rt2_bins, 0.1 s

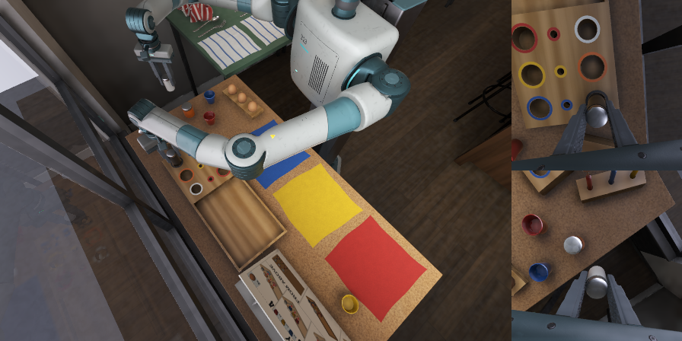R 556 -390 149, 0 0 -100, 80 -61 0, 35. L 682 -88 79, 0 0 -100, 99 14 0, 35. Base. Camera 629 463 892, -22 -37 -91, -86 52 -1

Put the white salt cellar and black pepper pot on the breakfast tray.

0 128 128 128 128 128 128 193 128 127 127 128 128 128 191 128 128 128
